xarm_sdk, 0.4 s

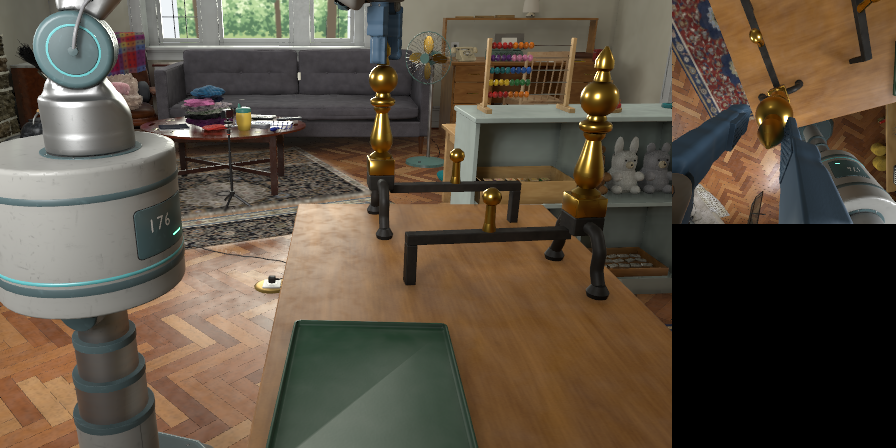R 492 290 348, 0 0 -100, -28 -96 0, 43. Base. Camera 765 -894 439, -28 90 -34, 96 29 0
arm.set_servo_cartesian([492.0, 289.9, 347.9, 179.9, 0.0, -16.1])
arm.set_gripper_position(403)
base.move(0.0, 0.0, 0.0)

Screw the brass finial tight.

arm.set_servo_cartesian([492.3, 289.9, 348.0, 179.7, 0.1, -16.0])
arm.set_gripper_position(0)
